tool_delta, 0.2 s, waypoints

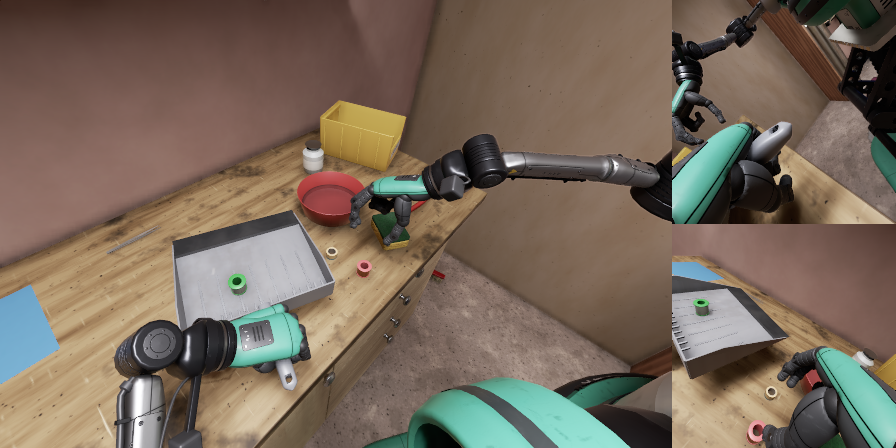R 95 405 398, -25 95 -16, -83 -12 54, 54, tips 15 12 124, 24 82 126, 6 81 125, -10 40 66, -21 39 59. L -31 490 188, 26 95 18, -90 30 -32, 0, tips 14 -43 119, 21 -42 64, 5 -40 64, -9 -32 64, -18 -30 61. Camera 539, 5 70 71, 100 -6 0

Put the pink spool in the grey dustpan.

R480490538502497500499t500500500i500500500r500500500l500500499 L500500499500499500500t501497499i500499498m499500497r499500500l502499496
